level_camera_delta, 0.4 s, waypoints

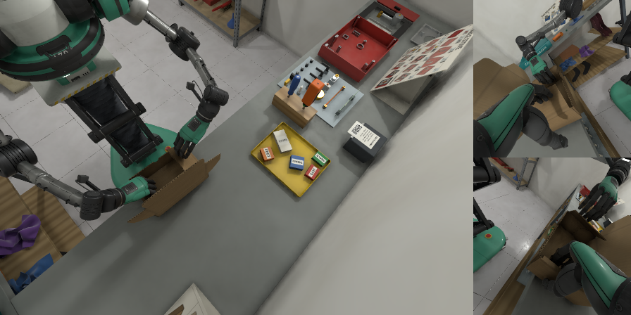R -302 823 194, 1 100 0, 68 -1 73, 25, tips 15 25 124, 21 64 126, 4 64 125, -13 60 122, -28 61 109. L -136 748 360, -11 99 -11, 68 15 72, 88, tips 15 5 124, 22 -98 124, 4 -98 125, -12 -99 122, -28 -98 105. Base. Camera 1673, 5 92 38, 100 -6 0

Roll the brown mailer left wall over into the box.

R500501500500500500485t500503499i500498500m500500500r500500500l500500500 L500511488503503496501t500500500i499499501m500500500r500500500l500500500 B500500500
